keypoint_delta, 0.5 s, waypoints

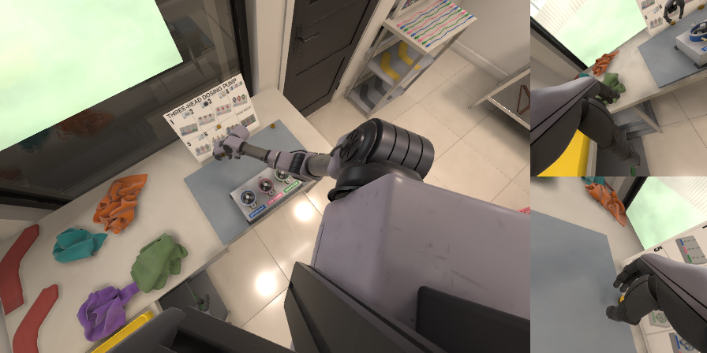R -216 869 393, 0 100 -1, -100 0 1, 36, tips 15 22 125, 23 73 126, 5 72 125, -11 40 66, -27 38 59. L -163 710 -249, 0 100 0, 78 0 -63, 96, tips 15 12 123, 26 -105 124, 5 -106 125, -16 -106 122, -40 -102 103. Base. Camera 1732, 0 95 31, 100 0 0

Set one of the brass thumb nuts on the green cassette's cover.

R477518536505501498496501505t500500500i500500500m500500501r500500500l500500499 L500500500 B500500500
